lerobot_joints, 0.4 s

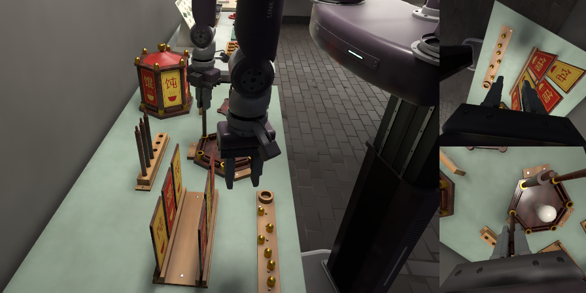R joints 19 53 35 88 0 3 -62, 385 -298 158, 1 0 -100, -69 72 -1, 13. L joints -9 38 36 102 0 4 -84, 375 140 230, 1 0 -100, 100 -4 1, 40. Torso joints 980. Base. Camera 510 582 646, -16 -79 -59, -98 19 1
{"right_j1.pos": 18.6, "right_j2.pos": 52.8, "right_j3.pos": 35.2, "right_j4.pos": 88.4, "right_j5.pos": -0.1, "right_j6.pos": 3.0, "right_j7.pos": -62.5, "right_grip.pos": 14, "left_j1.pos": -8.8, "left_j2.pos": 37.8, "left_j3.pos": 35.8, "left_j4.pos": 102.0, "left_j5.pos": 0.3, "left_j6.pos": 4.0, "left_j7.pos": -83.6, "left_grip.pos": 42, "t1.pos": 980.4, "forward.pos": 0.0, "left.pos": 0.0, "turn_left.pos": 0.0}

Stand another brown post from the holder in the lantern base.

{"right_j1.pos": 18.4, "right_j2.pos": 52.8, "right_j3.pos": 35.5, "right_j4.pos": 88.2, "right_j5.pos": -1.7, "right_j6.pos": 2.7, "right_j7.pos": -60.6, "right_grip.pos": 28, "left_j1.pos": -8.8, "left_j2.pos": 37.8, "left_j3.pos": 35.7, "left_j4.pos": 101.9, "left_j5.pos": 0.3, "left_j6.pos": 4.1, "left_j7.pos": -83.6, "left_grip.pos": 42, "t1.pos": 980.4, "forward.pos": 0.1, "left.pos": 0.1, "turn_left.pos": 0.0}
